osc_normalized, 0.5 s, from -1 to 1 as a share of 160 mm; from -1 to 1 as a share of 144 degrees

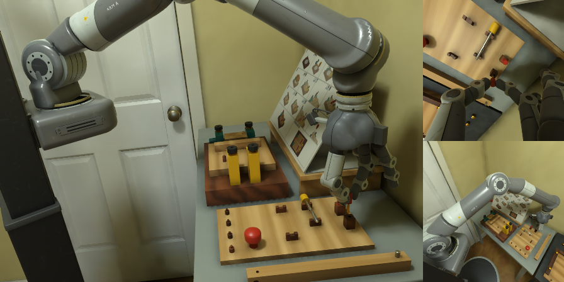R 427 -596 98, 0 0 -100, 100 -7 0, 8, tips 0 -18 175, 30 103 173, 0 13 178, -30 99 175. Base. Camera -100 -926 461, 51 78 -36, 81 -58 -11

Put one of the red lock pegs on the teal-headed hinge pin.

[-0.293, 0.416, 0.589, 0.000, 0.001, 0.010, 1.00, 0.000, 0.000, 0.000, 0.000, -0.015, 0.007, 0.000, 0.000, 0.000, 0.000, -0.014, -0.002, 0.000, 0.000, 0.000]
